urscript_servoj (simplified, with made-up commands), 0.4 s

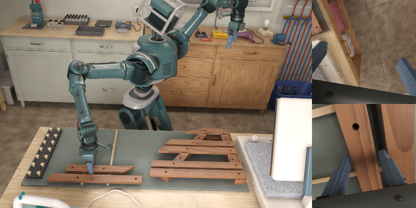R joints 72 128 -101 94 100 -65 113, 86 -667 43, 0 0 -100, 49 -87 0, 46. L joints 152 19 -122 76 -35 101 -135, 414 117 451, 1 0 -100, 0 100 0, 110. Torso joints 410. Base. Camera 708 -1306 952, -38 75 -55, 87 48 5
right: servoj([1.2652, 2.2350, -1.7579, 1.6365, 1.7474, -1.1390, 1.9686])
right: rq_move(149)
left: servoj([2.6508, 0.3353, -2.1317, 1.3212, -0.6043, 1.7692, -2.3557])
left: rq_move(0)
set_torso([0.410])
set_base([0.000, 0.000, 0.0000])

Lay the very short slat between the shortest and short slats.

right: servoj([1.2692, 2.2280, -1.7757, 1.6323, 1.7450, -1.1230, 1.9685])
set_base([0.000, 0.000, 0.0001])
